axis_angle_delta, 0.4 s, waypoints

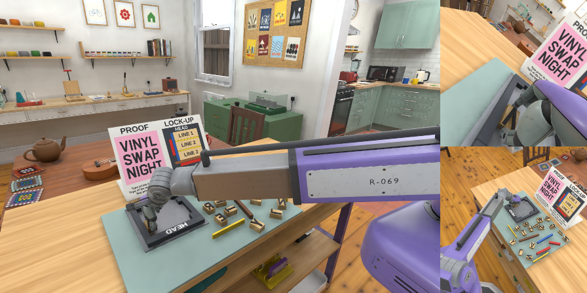R 579 543 37, -1 2 -100, 99 17 0, 16, tips 15 22 122, 15 75 123, 7 32 73, -8 29 66, -17 31 59. Base. Camera -48 597 550, 83 -40 -38, -43 -90 1

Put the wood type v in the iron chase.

position: 0.0 0.2 -0.1; gripper: 0.1; thumb: 0.0 0.3 -0.1; index: 0.0 -0.3 0.0; middle: 0.0 0.0 0.0; ring: 0.0 0.0 -0.1; little: 0.1 0.0 0.1
base: 0.0 0.0 0.0
